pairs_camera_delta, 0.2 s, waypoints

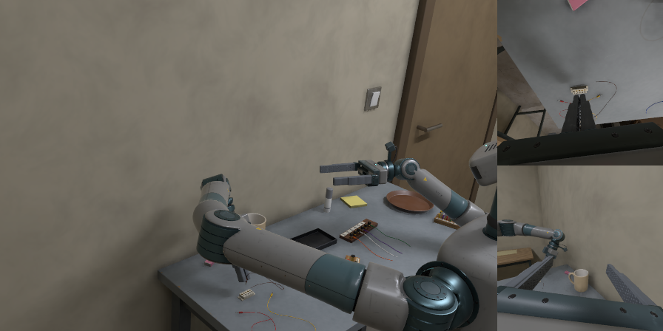R 259 31 1673, -99 7 -15, -17 -26 95, 128. L -14 311 1467, 30 95 0, 72 -23 66, 3. Camera 913, 7 -92 -39

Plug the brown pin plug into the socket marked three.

R: position x=+0 y=+0 z=+0 rotation rx=+0.1 ry=+0.0 rz=+0.0 | L: position x=-2 y=+5 z=+1 rotation rx=-1.4 ry=+0.8 rz=-1.2 grip=-3
